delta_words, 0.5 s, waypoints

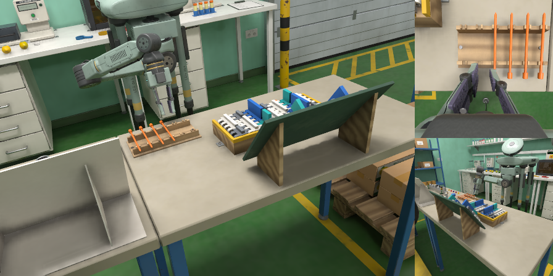R -207 542 1153, 14 94 -31, -92 0 -40, 24. Base. Camera 1462, -5 51 86, 99 10 0

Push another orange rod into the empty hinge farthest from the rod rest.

R left 29 down 13 near 5 tipaway 0 B500500500
